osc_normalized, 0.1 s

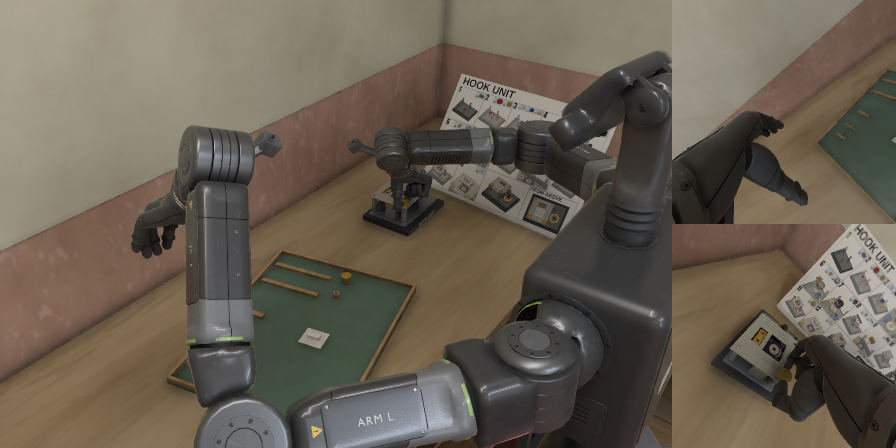R 547 -322 65, -1 1 -100, 9 -100 -1, 8, tips 17 32 106, 18 64 107, 6 45 63, -10 43 56, -22 42 51. L 480 333 325, 0 0 -100, -100 0 0, 96, tips 15 12 123, 21 -106 124, 4 -106 125, -13 -107 122, -28 -104 102. Base. Camera -126 750 845, 53 -65 -55, -78 -63 -1

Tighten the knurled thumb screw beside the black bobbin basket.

[0.001, -0.003, 0.002, 0.000, 0.000, 0.000, 0.83, -0.003, -0.016, 0.003, -0.003, 0.015, 0.003, 0.000, -0.009, 0.006, 0.000, 0.000, 0.000, 0.000, 0.000, 0.000, 0.001, 0.003, -0.001, 0.000, 0.000, 0.000, -1.00, 0.000, 0.000, 0.000, 0.000, 0.000, 0.000, 0.000, 0.000, 0.000, 0.000, 0.000, 0.000, 0.000, 0.000, 0.000, 0.000, 0.000, -0.001]
